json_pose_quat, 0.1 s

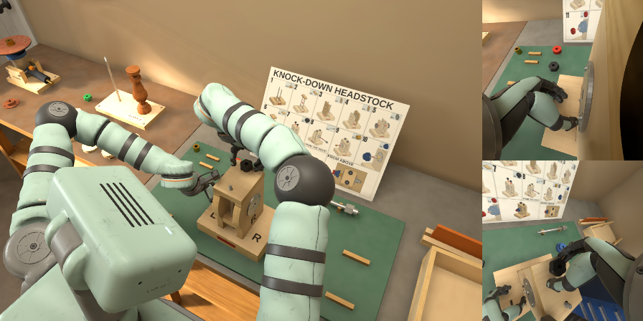R 496 49 242, -10 20 -98, 43 -87 -22, 43, tips 12 12 105, 21 66 105, 6 67 105. L 460 116 74, -4 -57 -82, -75 -52 40, 40, tips 13 -13 104, 20 -65 105, 5 -66 105. Base. Camera -18 -257 908, 58 36 -74, 50 -87 -3
{"right": {"position": [0.496, 0.049, 0.242], "rotation": [0.108, -0.968, -0.226, 0.026], "gripper": 0.043, "thumb": [0.012, 0.012, 0.105], "index": [0.021, 0.066, 0.105], "middle": [0.006, 0.067, 0.105]}, "left": {"position": [0.460, 0.116, 0.074], "rotation": [0.281, 0.866, -0.399, 0.109], "gripper": 0.040, "thumb": [0.013, -0.013, 0.104], "index": [0.020, -0.065, 0.105], "middle": [0.005, -0.066, 0.105]}, "base": [0.000, 0.000, 0.000]}

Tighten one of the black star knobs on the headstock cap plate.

{"right": {"position": [0.498, 0.050, 0.243], "rotation": [0.099, -0.890, -0.442, 0.051], "thumb": [0.012, 0.011, 0.105], "middle": [0.005, 0.067, 0.105]}, "left": {"position": [0.460, 0.114, 0.070], "rotation": [0.283, 0.867, -0.396, 0.106], "gripper": 0.047, "thumb": [0.014, -0.011, 0.104], "middle": [0.004, -0.075, 0.107]}}
